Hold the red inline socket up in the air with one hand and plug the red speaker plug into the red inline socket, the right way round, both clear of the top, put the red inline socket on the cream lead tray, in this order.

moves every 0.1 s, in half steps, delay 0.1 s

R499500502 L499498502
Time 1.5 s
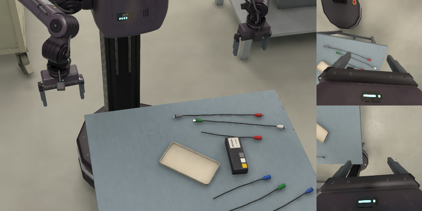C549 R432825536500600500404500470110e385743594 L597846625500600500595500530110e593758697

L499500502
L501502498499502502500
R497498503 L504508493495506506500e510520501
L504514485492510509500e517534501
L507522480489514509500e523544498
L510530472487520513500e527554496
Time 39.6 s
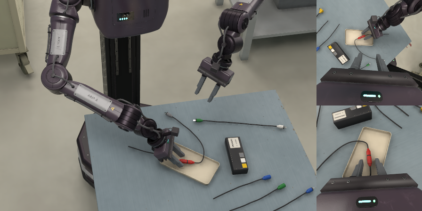C549 R533897531564577492488500401035e421830567 L548841559466590473417485554042e604775645

R496478502
R493458502
R490442502
R482428503
R473422504e473466488
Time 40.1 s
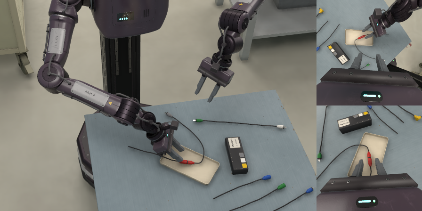C549 R531885531564577492488500401035e417826565 L548841559466590473417485554042e604775645

R465424505
R464432506
R469452506
R481470505
R490486502
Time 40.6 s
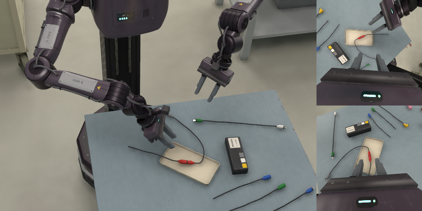C549 R523871532564577492488500401035e410820564 L548841559466590473417485554042e604774645

R496494502
hold
hold
hold
hold
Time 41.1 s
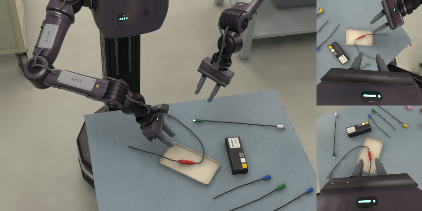C549 R523869532564577492488500401035e409819564 L548841559466590473417485554042e605774645

hold
hold
hold
hold
hold
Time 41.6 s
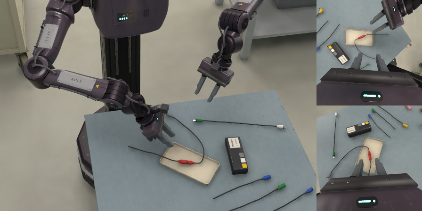C549 R523869532564577492488500401035e409819564 L548841559466590473417485554042e604774645

hold
hold
hold
hold
hold
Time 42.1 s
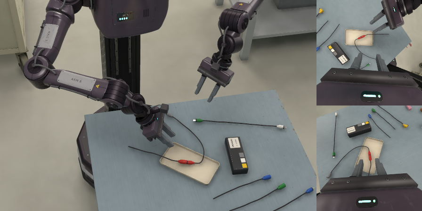C549 R523869532564577492488500401035e409819564 L548841559466590473417485554042e604774645

hold
hold
hold
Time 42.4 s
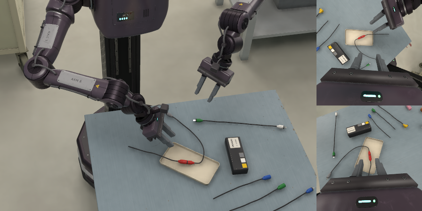C549 R523869532564577492488500401035e409819564 L548841559466590473417485554042e604774645

hold
hold
hold
hold
hold
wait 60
done
